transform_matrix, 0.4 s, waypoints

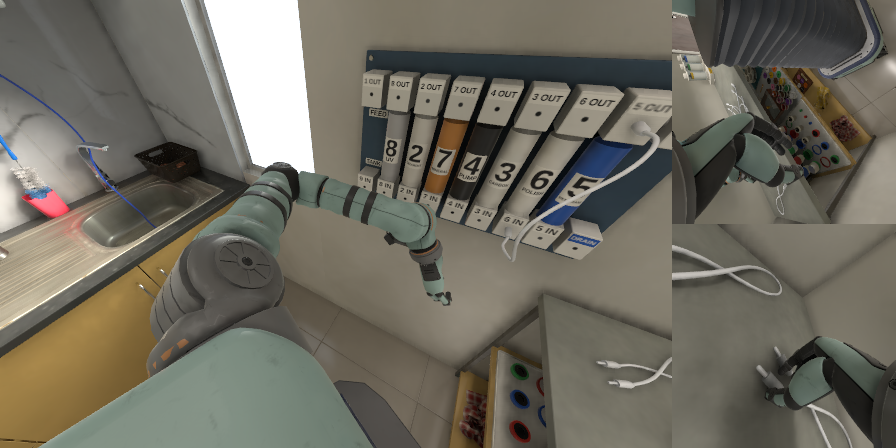R 627 -401 869, -5 -11 -99, 92 -38 -1, 13, tips 13 22 105, 13 57 105, 5 37 62. L 428 145 1023, 65 -18 -73, 60 71 36, 25, tips 13 -20 105, 18 -58 105, 3 -58 105. Base. Head 52 42. Camera 60 66 1500, 44 59 -68, 79 -62 -2
right matrix: 0.380 0.924 -0.054 0.627 0.917 -0.383 -0.113 -0.401 -0.125 -0.007 -0.992 0.869; gripper: 0.013; thumb: 0.013 0.022 0.105; index: 0.013 0.057 0.105; middle: 0.005 0.037 0.062
left matrix: -0.456 0.602 0.655 0.428 0.680 0.711 -0.180 0.145 -0.573 0.363 -0.734 1.023; gripper: 0.025; thumb: 0.013 -0.020 0.105; index: 0.018 -0.058 0.105; middle: 0.003 -0.058 0.105
base: 0.000 0.000 0.000
head: 0.907 0.733

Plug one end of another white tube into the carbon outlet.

right matrix: 0.379 0.924 -0.051 0.626 0.917 -0.382 -0.115 -0.401 -0.126 -0.003 -0.992 0.859; thumb: 0.012 0.021 0.105; index: 0.012 0.058 0.106; middle: 0.006 0.037 0.062
left matrix: -0.456 0.603 0.654 0.428 0.680 0.710 -0.180 0.145 -0.573 0.363 -0.735 1.023; gripper: 0.026; thumb: 0.013 -0.021 0.105; middle: 0.003 -0.059 0.105
